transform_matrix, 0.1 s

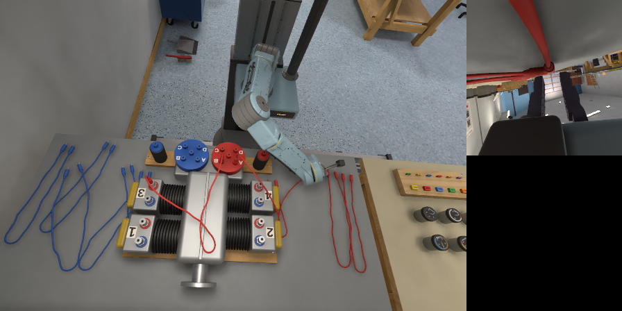R 490 298 30, -37 65 -66, -87 -49 0, 21. Base. Camera 901 -174 883, -47 7 -88, -4 99 10
matrix: 0.325 -0.870 -0.370 0.490 -0.576 -0.493 0.652 0.298 -0.750 0.001 -0.662 0.030; gripper: 0.021
base: 0.000 0.000 0.000

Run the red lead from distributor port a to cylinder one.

matrix: 0.313 -0.873 -0.375 0.487 -0.565 -0.488 0.665 0.301 -0.763 0.004 -0.646 0.017
